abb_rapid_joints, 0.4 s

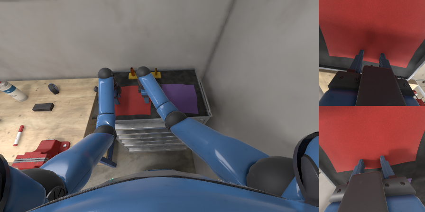R joints -27 44 57 0 -101 -63, 611 58 974, 0 0 -100, 100 1 0, 49. L joints 4 31 79 0 -111 -93, 609 257 974, 0 0 -100, -100 -2 0, 48. Torso joints 744. Base. Camera 99 -4 1657, 54 -2 -84, -5 -100 0
T_ROB_R: MoveAbsJ [-27.3,43.9,57.0,-0.1,-100.7,-63.3], vmax, fine, tool0;
T_ROB_R: g_MoveTo 48.8;
T_ROB_L: MoveAbsJ [4.5,31.4,79.4,0.0,-110.8,-93.4], vmax, fine, tool0;
T_ROB_L: g_MoveTo 48.0;
Set_torso [744.4];
Set_base [0.0,0.0,0.0];

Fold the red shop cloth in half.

T_ROB_R: MoveAbsJ [-27.3,43.9,56.6,-0.1,-100.4,-63.4], vmax, fine, tool0;
T_ROB_R: g_MoveTo 27.9;
T_ROB_L: MoveAbsJ [4.4,31.1,79.4,-0.1,-110.4,-93.4], vmax, fine, tool0;
T_ROB_L: g_MoveTo 27.3;
Set_torso [743.5];
Set_base [-0.5,-0.1,0.0];
